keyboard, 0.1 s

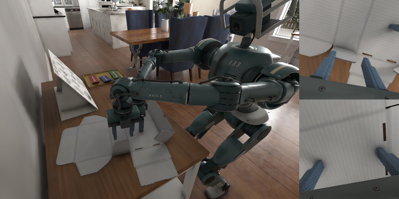R -49 536 605, -1 100 0, -30 0 95, 109. L -95 454 437, -7 100 2, 94 6 33, 53. Base. Camera 551, 1 55 84, 100 -2 0

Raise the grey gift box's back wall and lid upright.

L> d1 f1 s3 z40
